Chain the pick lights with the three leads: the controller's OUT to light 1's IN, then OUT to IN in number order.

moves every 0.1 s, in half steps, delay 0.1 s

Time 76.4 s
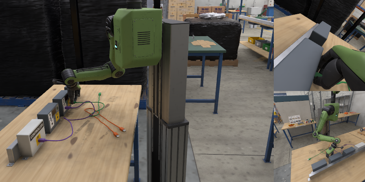C521 R399650615492600503508498600010t515533624i524558625m507558625r490543556e466602622

R484498497
hold
R490498497
hold
Rt504521492i498490496m498489495
R492498498t501507498i499497499m499496499
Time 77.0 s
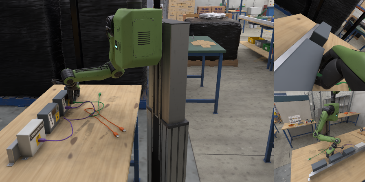C521 R398650614492600503508498600010t515533624i524558625m506558625r490543556e465602622

R496500499t500499500i500501500m500501500
R500500500t500498500i500502500m501502500
R504502499t501497500i500503500m501503500
Rt501496500i500504500m501504500
R504500499499504502500t500495500i500507500m500507500r500498504
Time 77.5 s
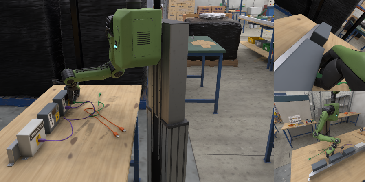C521 R398650614491600503508498600016t515530624i524561625m507561626r490543556e466601623

R507500498500510506500t500497500i500505500r500499505
R509502497499516510500t500506500i500495500m499494500r500498510
R512502496498522514500t500507500i500495500m499494500
R511502497498522514500i500494500m499494500r500499505
